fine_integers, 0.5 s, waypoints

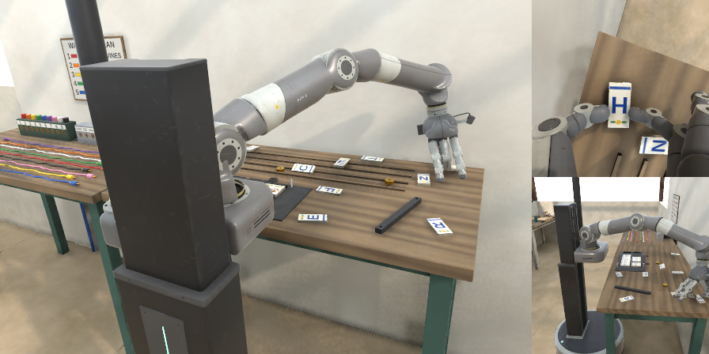R 729 -411 877, -2 -22 -98, -97 -25 7, 27, tips 0 -28 158, 30 117 164, 0 22 160, -30 116 164. Base. Camera -601 -505 1382, 80 46 -38, 47 -88 -6
72936,-41091,87724,23417,-17980,1773,2713,0,-2820,15773,3034,11692,16353,0,2223,15984,-3034,11581,16393,0,0,0

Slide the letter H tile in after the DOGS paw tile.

70027,-37730,91666,26518,-13333,2214,1213,0,-2522,15754,3034,10753,16904,0,1923,15884,-3034,10826,16935,43,0,1
